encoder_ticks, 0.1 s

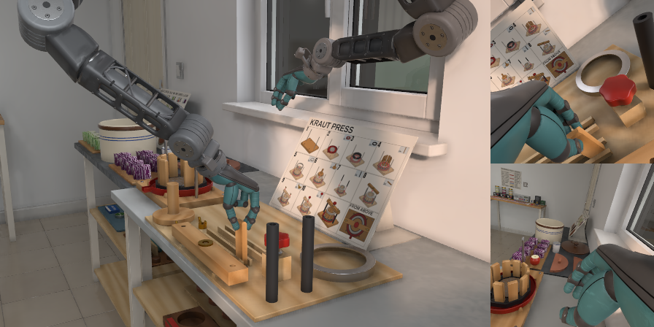R joints 0 41 -39 114 41 -32 17, 399 -67 312, -3 45 -89, 87 45 20, 20, tips 15 29 124, 23 64 125, 6 64 126, -10 40 66. L joints -42 16 -58 85 -75 -25 59, -63 -41 104, 1 0 -100, -63 78 0, 8, tips 15 -35 124, 24 -58 126, 6 -58 125, -10 -40 63. Torso joints 760. Base. Camera -1046 -229 466, 96 17 -22, 18 -98 0
2043,2514,1602,3340,2509,1683,2247,20,15,29,124,23,64,125,6,64,126,-10,40,66,1571,2236,1386,3018,1200,1759,2715,8,15,-35,124,24,-58,126,6,-58,125,-10,-40,63,760,0,0,2048

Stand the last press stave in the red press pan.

2043,2514,1602,3340,2509,1683,2247,20,15,29,124,24,63,125,6,65,126,-10,40,66,1569,2238,1386,3024,1205,1757,2709,0,17,-49,120,22,-51,123,6,-51,122,-10,-40,60,760,0,0,2048
